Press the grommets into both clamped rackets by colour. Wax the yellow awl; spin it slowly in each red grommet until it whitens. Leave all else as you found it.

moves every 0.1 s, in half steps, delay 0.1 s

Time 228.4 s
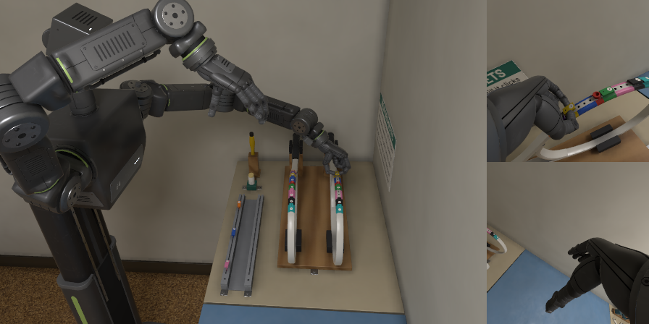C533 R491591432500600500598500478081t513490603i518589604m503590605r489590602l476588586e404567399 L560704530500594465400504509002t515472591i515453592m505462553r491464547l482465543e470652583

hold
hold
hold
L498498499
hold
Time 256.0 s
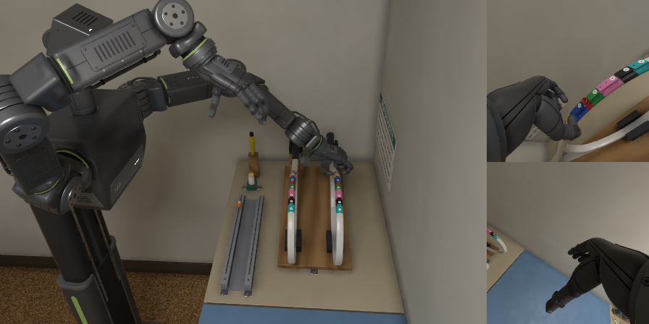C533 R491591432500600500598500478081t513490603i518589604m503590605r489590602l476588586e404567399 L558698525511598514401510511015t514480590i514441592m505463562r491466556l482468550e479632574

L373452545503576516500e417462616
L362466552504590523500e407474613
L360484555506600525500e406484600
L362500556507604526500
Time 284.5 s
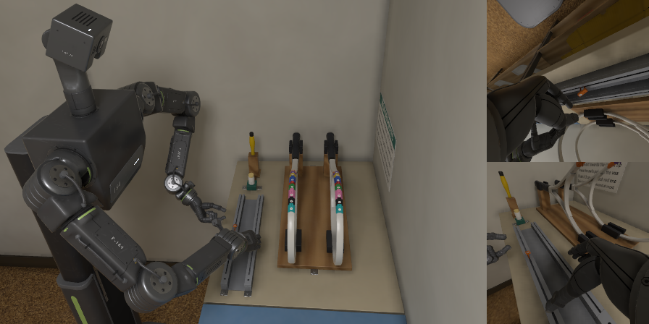C533 R479747506466580550587506549081t513490603i518589604m503590605r489590602l476588586e433687414 L463746542599507490511414550004t513472605i513448606m506463562r492466555l482467550e434667604

R490482486
R485470477
R478458468
R473446458
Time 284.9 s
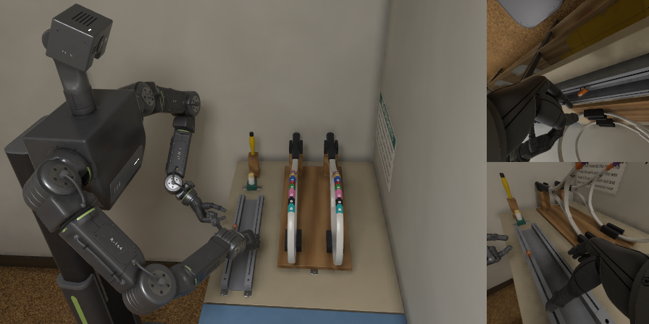C533 R478744504466580550587506549081t513490603i518589604m503590605r489590602l476588586e433686411 L463746542599507490511414550004t513472605i513448606m506463562r492466555l482467550e434667604

R467434452
R462426446
R460420441
R460416436
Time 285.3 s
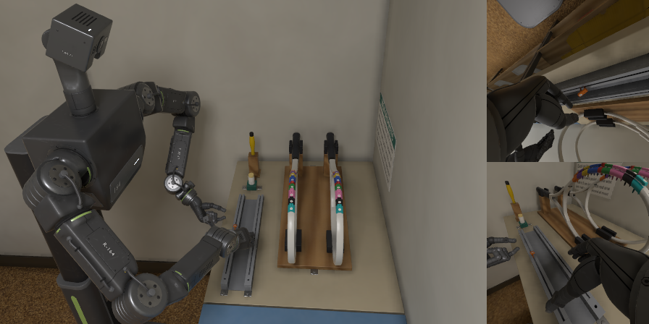C533 R473735498467580550587506549081t513490603i518589604m503590605r489590602l476588586e429683401 L463746542599507490511414550004t513472605i513448606m506463562r492466555l482467550e434667604

R456412435
R456410433
R456410435
R455412437
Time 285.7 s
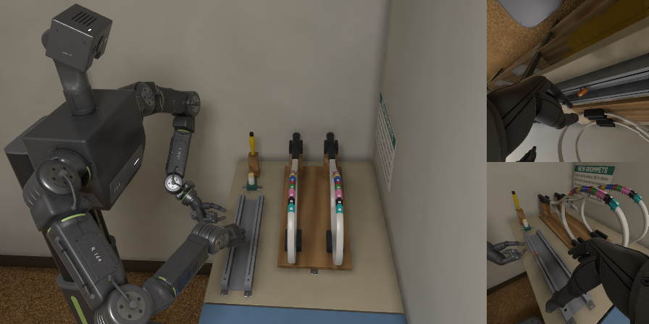C533 R467722488467580550587505549081t513490603i518589604m503590605r489590602l476588586e424677389 L463746542599507490511414550004t513472605i513448606m506463562r492466555l482467550e434667604

R458416440
R461422443
R465432449
R470440455
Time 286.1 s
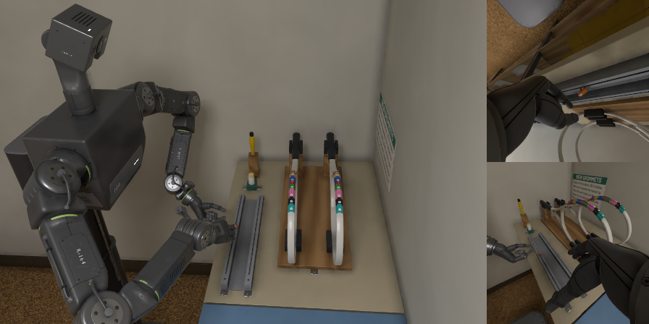C533 R461709478467580550587505549081t513490603i518589604m503590605r489590602l476588586e418669379 L463746542599507490511414550004t513472605i513448606m506463562r492466555l482467550e434667604

R474452465
R480464473
R487478484
R493488491
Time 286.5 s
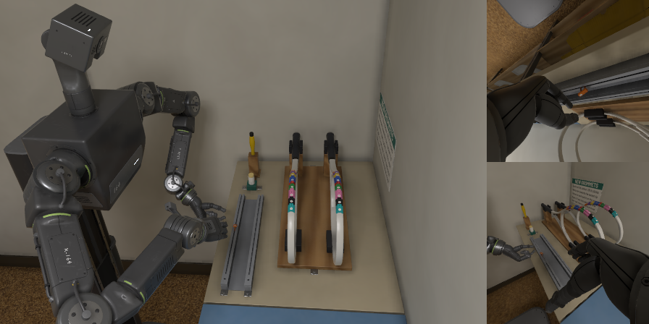C533 R457701472467580550587506549081t513490603i518589604m503590605r489590602l476588586e414662373 L463746542599507490511414550004t513472605i513448606m506463562r492466555l482467550e434667604

hold
hold
hold
hold
L499500502497498501500
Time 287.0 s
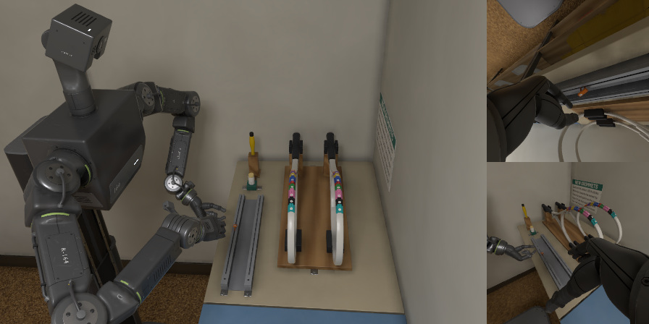C533 R456699471466580550587506549081t513490603i518589604m503590605r489590602l476588586e413661372 L463746542599507490511414550004t513472605i513448606m506463562r492466555l482467550e434667604

L502502505489490507500e507496498
L507504509478480513500
L512506513466466524500
L515508516452452531500e509488503
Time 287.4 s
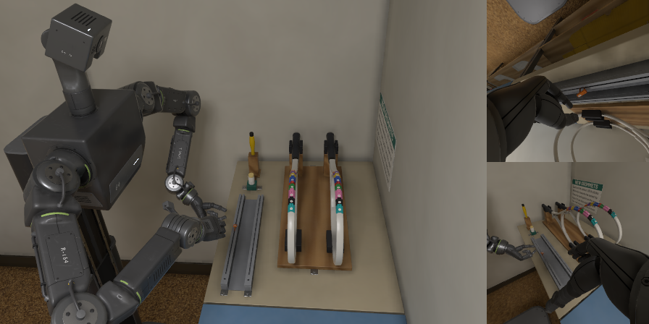C533 R456699471466580550587506549081t513490603i518589604m503590605r489590602l476588586e413661372 L464747543599511496511418557004t513472605i513448606m506463562r492466555l482467550e434667604

L519508518441438540500e513484505
L519508518428424544500e515482506
L519508518418414549500e513478505
L519506513410404552500e512476507
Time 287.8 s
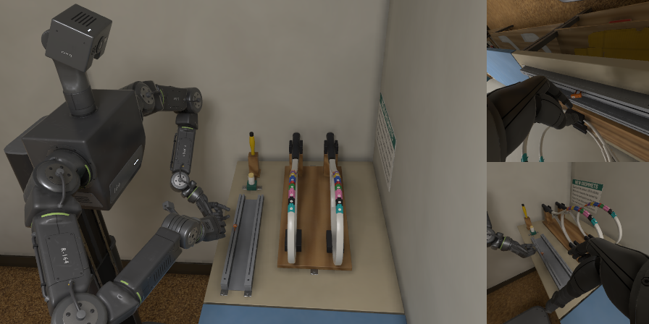C533 R456699471466580550587506549081t513490603i518589604m503590605r489590602l476588586e413661372 L467749547592534521503443582004t513472605i513448606m506463562r492466555l482467550e436665605

L517502506403396554500e512474507
L517496500399390555500e510474508
L516490491398386552500e510472508
L516484485399386550500e508474507
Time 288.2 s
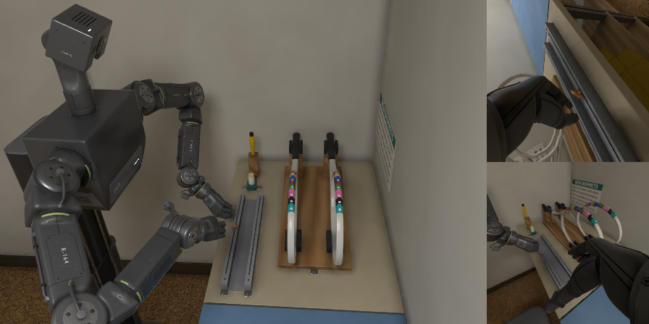C533 R456699471466580550587506549081t513490603i518589604m503590605r489590602l476588586e413661372 L468751548558573536463485591004t513472605i513448606m506463562r492466555l482467550e438661606

L518480481404390548500e508474507
L518476479409396543500e506476507
L518474479418406538500e504478506
L518472481429416531500e502480507
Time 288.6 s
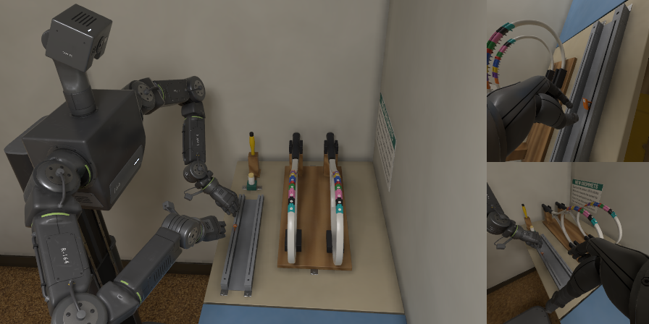C533 R456699471466580550587506549081t513490603i518589604m503590605r489590602l476588586e413661372 L470749545519597514418508556004t513472605i513448606m506463562r492466555l482467550e439657607

L516474485442430525500e502484505
L513478488456446520500
L510486491469464514500
L504492495
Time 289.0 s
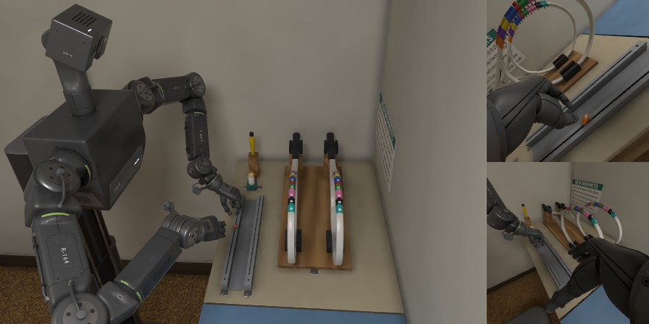C533 R456699471466580550587506550081t513490603i518589604m503590605r489590602l476588586e413661372 L472745542505599487402507519004t513472605i513448606m506463562r492466555l482467550e439654608

L501496498492490504500
L498498499
hold
hold
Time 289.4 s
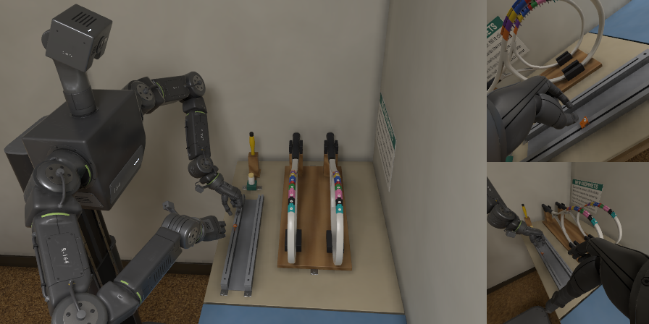C533 R456699471466580550587506549081t513490603i518589604m503590605r489590602l476588586e413661372 L473745541503598482401505513004t513472605i513448606m506463562r492466555l482467550e439653608

hold
Lt500503500i500497500
Lt500513502i499486502
Lt499526501i499473500
Lt500532499i500469498
Lt501525497i501478497
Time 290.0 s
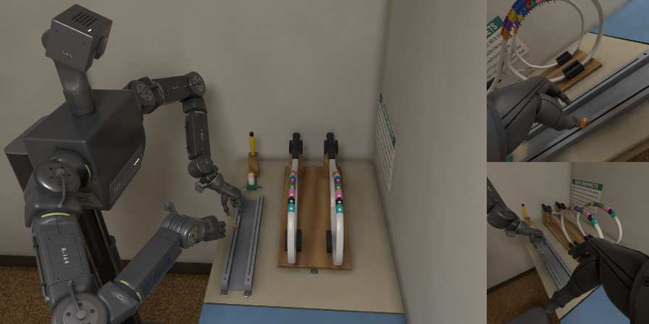C533 R456699471466580550587506549081t513490603i518589604m503590605r489590602l476588586e413661372 L473745541503598482401505512024t512485607i512433607m506463562r492466555l482467550e439653608

Lt501515497i501489497
hold
hold
L498504499t500499500i500505501
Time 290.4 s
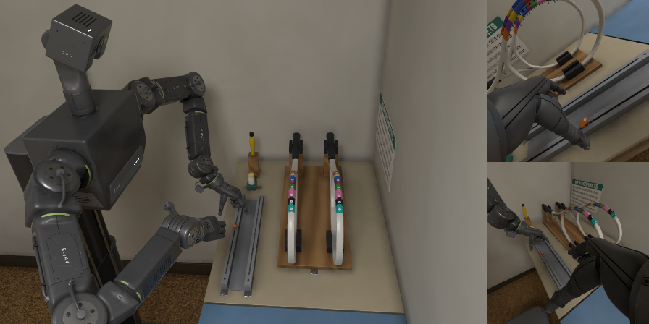C533 R456699471466580550587506549081t513490603i518589604m503590605r489590602l476588586e413661372 L473745541503598482401505512059t513510604i513412604m506463562r492466555l482467550e439653608

L498508499t500493501i500512497
L498512499t500490499i500517489
L498514499t500488494i500513487
L498514499t499487487i500510491
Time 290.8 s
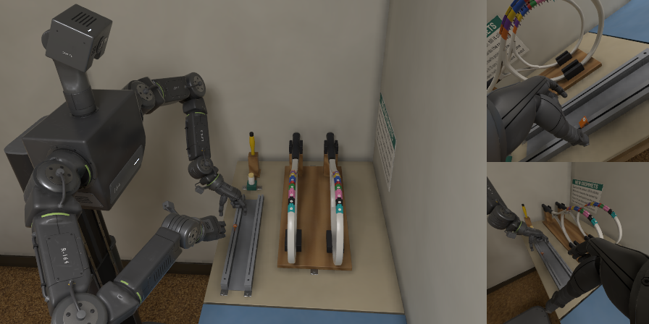C533 R456699471466580550587506549081t513490603i518589604m503590605r489590602l476588586e413661372 L473745541503598482401505512051t513506604i513422603m506463562r492466555l482467550e439654608

L496514499t500490488i501510497
L498514499t500490492i501506499
L498516499t501490497i501505500
L498516499t500498499
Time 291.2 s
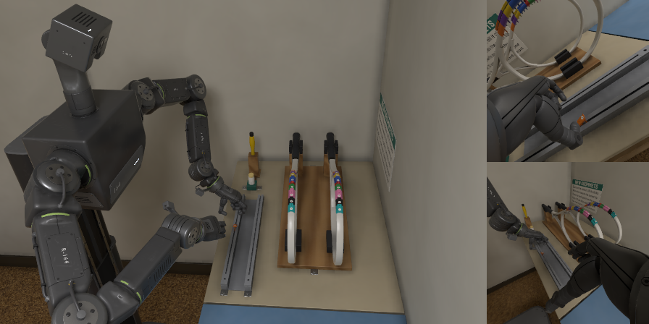C533 R456699471466580550587506549081t513490603i518589604m503590605r489590602l476588586e413661372 L473748541503598482401505512026t513489591i514438591m506463562r492466555l482467550e440656607

L498514499t499500500i501504500m500500498r500500498l501500499
L498514499t500499500i500501500m499500500r499500500l501500500
L498514499
L498514499t501496500r500500501l500500501
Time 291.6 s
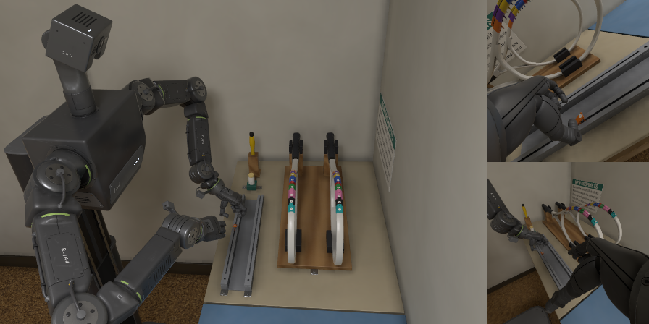C533 R456699471466580550587506549081t513490603i518589604m503590605r489590602l476588586e413661372 L473751541503598482401505512020t513485591i515441591m505463561r492466555l482467549e440657606

L498514499t500499500i500501500
L497514501501500498500t500499499i500503499m501500498r500500498l500500499
L498516499t500499500i500501500m501500500r500501500l501500500
L498516499t501498500i500499500r500500501l500500501
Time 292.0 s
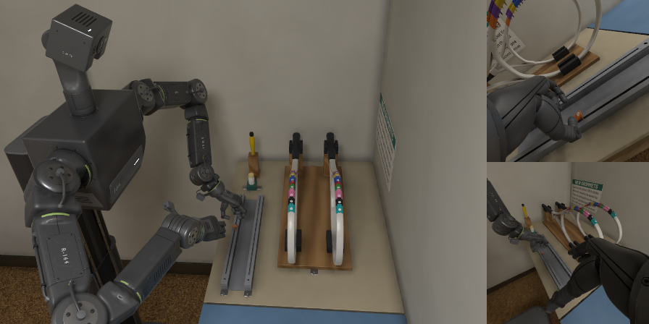C533 R456699471466580550587506549081t513490603i518589604m503590605r489590602l476588586e413661372 L473753541503598482401505512017t514482590i514442591m505463562r492466555l482467550e441659605

L498516499r500500501l500500501
L498514499t500499500
L498514499
L498520499
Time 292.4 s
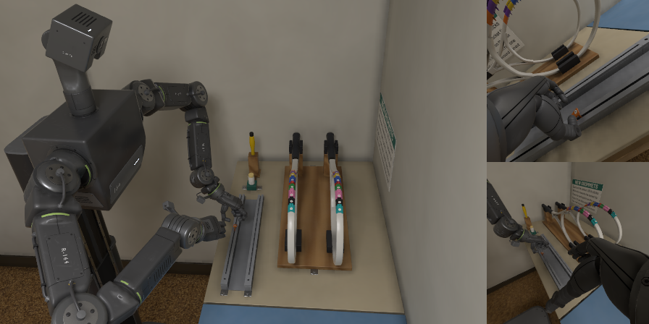C533 R456699471466580550587506549081t513490603i518589604m503590605r489590602l476588586e413661372 L473756541504598482401506513016t514480590i514441591m506463562r492466556l482467550e441661604

L498526499t500498500i500503500
L498528499i500502500l500500499
L497524501t500497499i500502499m500500498r500500498l500500498
L497518501t500499500i500501500m499500500r500500499l501500500e508510490
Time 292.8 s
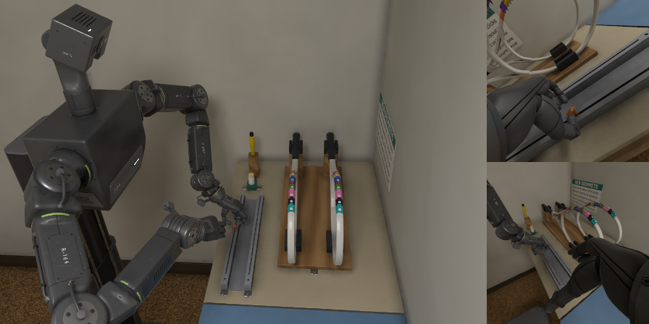C533 R456699471466580550587506549081t513490603i518589604m503590605r489590602l476588586e413661372 L473759541504598482401506512013t514479590i514443591m506463562r492466556l482467550e441663603

L498512499t500499500i500502500m500500499l500500499
Li500501501m500500501r500500501l500500501
Lt500499500i500501500
hold
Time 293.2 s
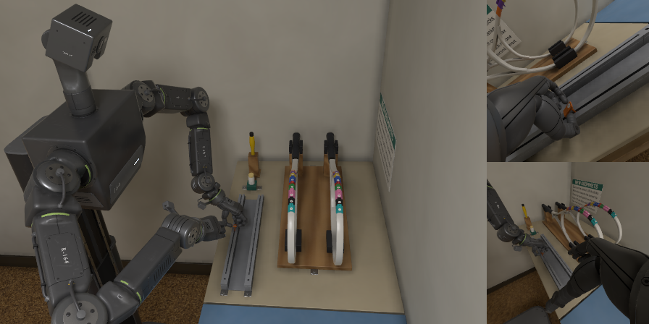C533 R456699471466580550587506549081t513490603i518589604m503590605r489590602l476588586e413661372 L473762541504598482401506512011t514477590i514444591m505463561r492466555l482467549e442665602

Lm500500501
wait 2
L499500504
L498500506t500498500i500502500
Lt500496500i500505500
hold
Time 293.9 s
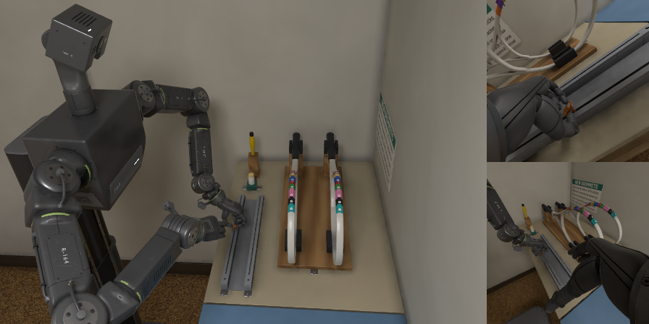C533 R456699471466580550587506549081t513490603i518589604m503590605r489590602l476588586e413661372 L473762541504598482401506512009t514476590i515445591m505463562r492466555l482467550e442665602

Lt501497500i501505500
Li501505500
Lt500498500
Lt500501499i500501499
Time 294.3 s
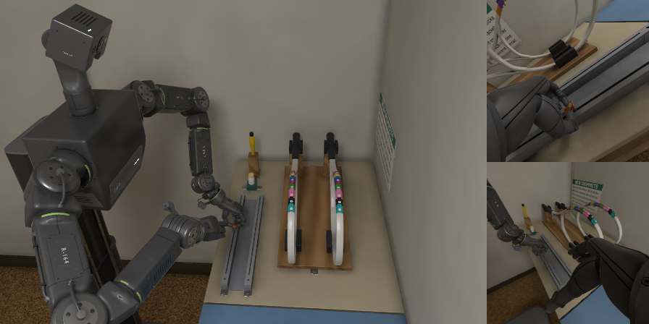C533 R456699471466580550587506550081t513490603i518589604m503590605r489590602l476588586e413661372 L473762542504598482401506512003t515473590i515451592m505463562r492466555l482467550e442665602

Lt500497498i500503498m500500497r500500498l500500498
L498498499i500504497l501500498
L498494499t501494498i501505498r500500497
L498488499m500500497l501499498
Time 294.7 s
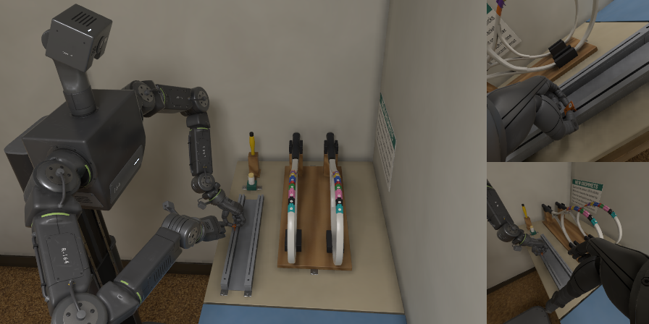C533 R456699471466580550587506549081t513490603i518589604m503590605r489590602l476588586e413661372 L473762542504598482401506512003t514473590i515452591m506463560r492466554l482467549e442665602

L500482500r500500498
L498476499m500500497r500500498l500500498
L498480499m500500497r500500498l500500498
hold
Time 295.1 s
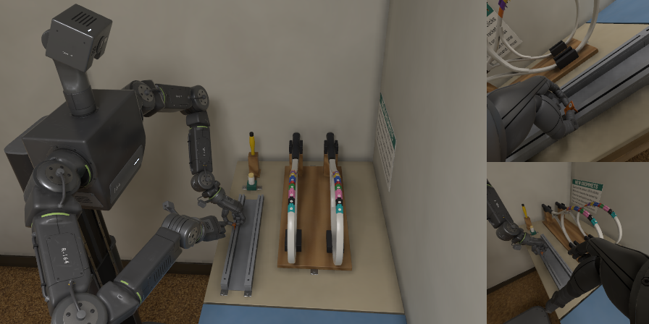C533 R456699471466580550587506550081t513490603i518589604m503590605r489590602l476588586e413661372 L473760542504598482401506512002t515472590i516452591m506463557r492466551l483467547e442663603

Lm500500498r500500498l500500498
hold
Li501505498m500499498r500499498l500499498
hold
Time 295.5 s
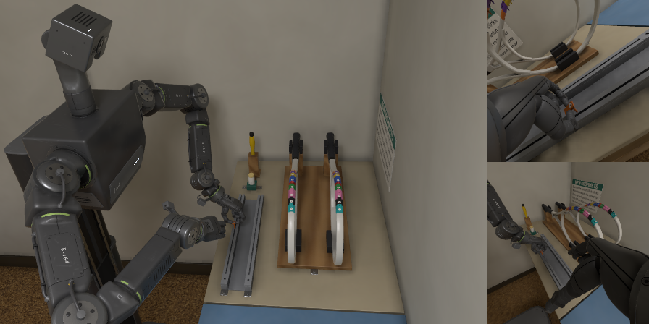C533 R456699471466580550587506549081t513490603i518589604m503590605r489590602l476588586e413661372 L473759542504598482401506512002t515472590i516452591m506463554r492466549l482467545e441662603

L498496499
L500474500
L504448501r499499499l500499500
L514412503
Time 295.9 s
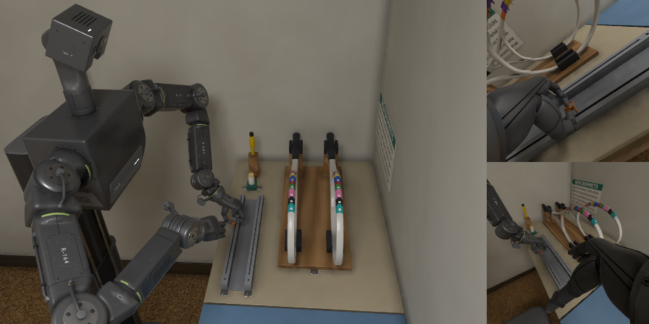C533 R456699471466580550587506550081t513490603i518589604m503590605r489590602l476588586e413661372 L473758542504598482401506512003t515472590i516452592m506462553r492466548l482466543e441662604

L525384503
L535364502
L545356504
L554356505
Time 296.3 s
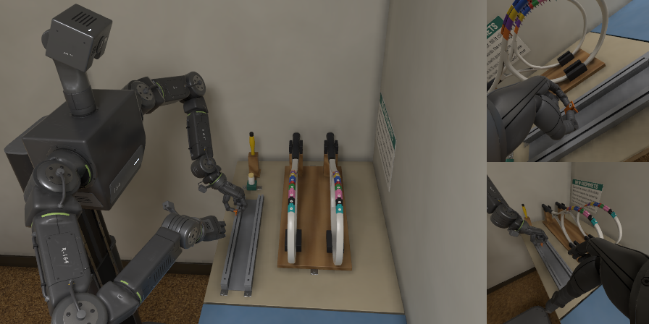C533 R456699471466580550587506550081t513490603i518589604m503590605r489590602l476588586e413661372 L476742542504598483401506512003t515472590i516452592m506462553r491465547l482465543e439652609

L563358504498502499500
L571362503
L580368504
L590374503
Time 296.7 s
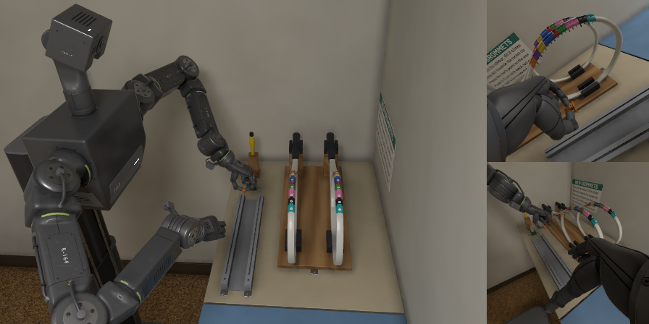C533 R456699471466580550587506550081t513490603i518589604m503590605r489590602l476588586e413661372 L486720543504598482401506512003t515472590i516452592m506462553r491465547l482465543e434640613

L599382504
L610392502
L619404501
L629420498e565508473
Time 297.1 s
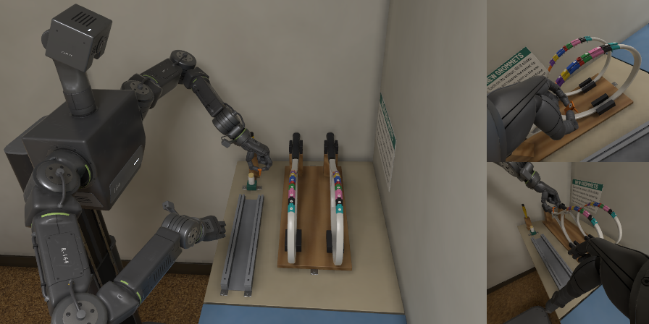C533 R456699471466580550587506549081t513490603i518589604m503590605r489590602l476588586e413661372 L501702544504598482401506513003t515472590i516452592m506462553r491465547l482465543e435636613

L635434498
L642452497
L646470496
L649494495
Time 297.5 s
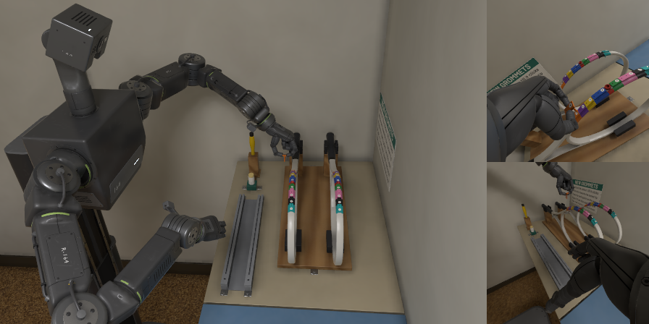C533 R456699471466580550587506549081t513490603i518589604m503590605r489590602l476588586e413661372 L522691544503598482401506513003t515472590i516452592m506462553r491465547l482465543e445638608

L650512493
L644534491e595524416
L631552491e589528409
L603562493
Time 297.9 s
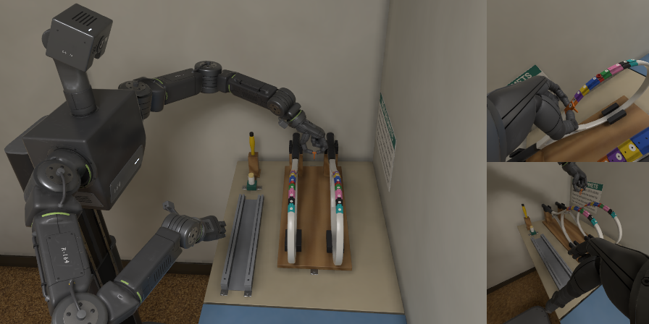C533 R456699471466580550587506549081t513490603i518589604m503590605r489590602l476588586e413661372 L546691543503598481401505514003t515472590i516452592m506462553r491465547l482465543e460642597

L572560495
L539548497
R496498501 L515530499
hold
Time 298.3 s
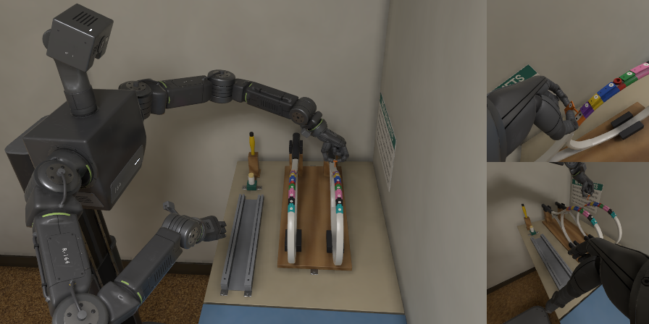C533 R457699471466580550587506549081t513490603i518589604m503590605r489590602l476588586e413661372 L561700541503598481401506513003t515472590i516452592m506462553r491465547l482465543e469645587

hold
L498502499
hold
hold
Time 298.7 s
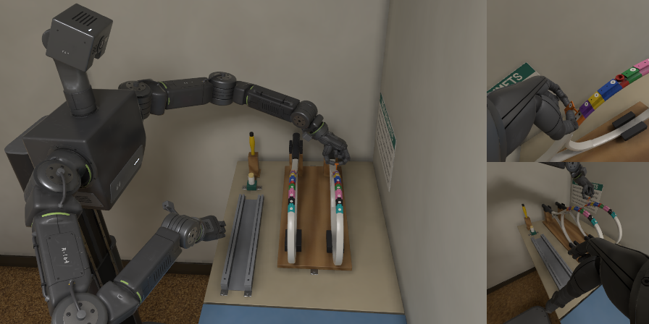C533 R456699471466580550587506549081t513490603i518589604m503590605r489590602l476588586e413661372 L561702542504598482401506513003t515472590i516452592m506462553r491465547l482465543e470646586

hold
L496500501500498500500t501495498i500506497r500499500
L495504502497494497500t501494498
L495508502496492494500
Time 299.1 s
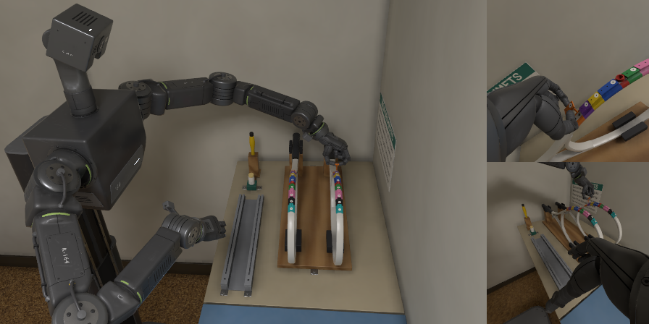C533 R456699471466580550587506549081t513490603i518589604m503590605r489590602l476588586e413661372 L561702542504598482401506513002t515472590i516452591m506462553r491465547l482465543e470647586

L496510501496492494500i501506497
L496512501498496495500
L496512499
L496514499
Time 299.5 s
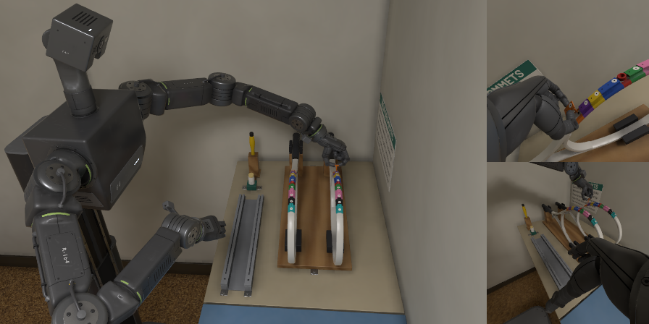C533 R456699471466580550587506550081t513490603i518589604m503590605r489590602l476588586e413661372 L561704542507598480401509509002t515472590i515452591m506462553r491464547l482465543e469648586

L496512499
L496512499
L498512499
L498514499
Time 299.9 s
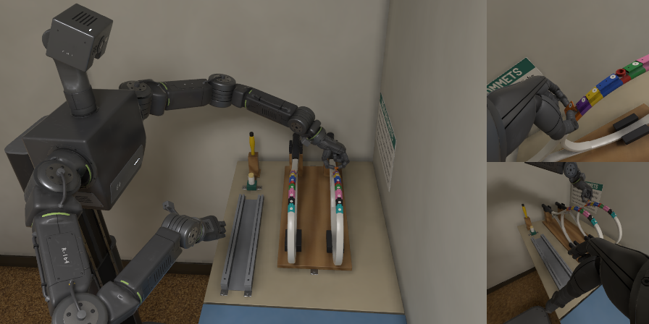C533 R456699471466580550587506549081t513490603i518589604m503590605r489590602l476588586e413661372 L561706542508598480401510509002t515472590i515452591m506462553r491464547l482465543e469649586

L498514499
L496512499
hold
hold
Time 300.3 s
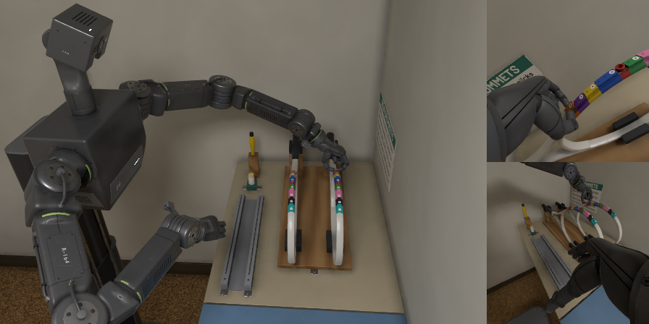C533 R456699471466580550587506549081t513490603i518589604m503590605r489590602l476588586e413661372 L561708542507598480401509509002t515472590i515452591m506462553r491464547l482465543e469650586

hold
L498500499
Lt501495499i501505498
Lt500498499i500502499
